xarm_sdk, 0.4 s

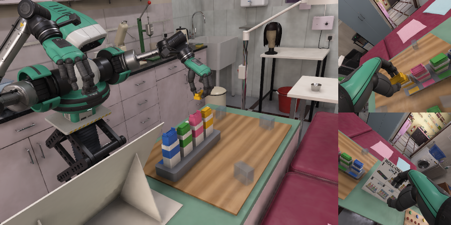R 522 -281 359, 1 0 -100, 100 -1 1, 38, tips 15 20 125, 24 73 125, 6 73 126, -10 41 66, -21 39 59. L 644 133 218, -1 -1 -100, -100 -2 1, 21, tips 15 -29 124, 23 -65 125, 7 -65 125, -10 -43 56, -22 -42 51. Base. Camera 1113 -637 546, -58 71 -40, 79 60 -9
right.set_servo_cartesian([522.0, -280.6, 359.2, 179.3, 0.1, 89.5])
right.set_gripper_position(336)
right.move_thumb(15.1, 20.3, 124.7)
right.move_index(23.5, 73.3, 124.9)
right.move_middle(6.0, 73.3, 125.7)
right.move_ring(-9.9, 40.6, 66.2)
right.move_little(-21.0, 39.3, 59.3)
left.set_servo_cartesian([644.2, 133.1, 218.1, 179.7, -0.8, -88.7])
left.set_gripper_position(182)
left.move_thumb(15.3, -29.1, 123.9)
left.move_index(23.4, -64.7, 125.2)
left.move_middle(6.6, -64.5, 124.8)
left.move_ring(-9.8, -43.0, 55.7)
left.move_little(-22.1, -42.0, 50.7)
base.move(0.0, 0.0, 0.0)

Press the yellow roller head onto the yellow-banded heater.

right.set_servo_cartesian([522.2, -280.9, 358.8, 179.4, 0.1, 89.5])
right.set_gripper_position(332)
right.move_thumb(15.1, 20.5, 124.7)
right.move_middle(6.0, 73.2, 125.7)
right.move_ring(-9.9, 40.8, 65.9)
right.move_little(-20.9, 38.5, 59.8)
left.set_servo_cartesian([656.4, 144.0, 182.1, 180.0, -0.7, -88.6])
left.set_gripper_position(53)
left.move_thumb(16.8, -49.6, 116.7)
left.move_index(22.4, -53.1, 121.5)
left.move_middle(5.5, -53.5, 120.3)
left.move_ring(-9.9, -43.3, 55.6)
left.move_little(-21.8, -42.0, 50.6)
base.move(-0.1, 0.0, 0.0)
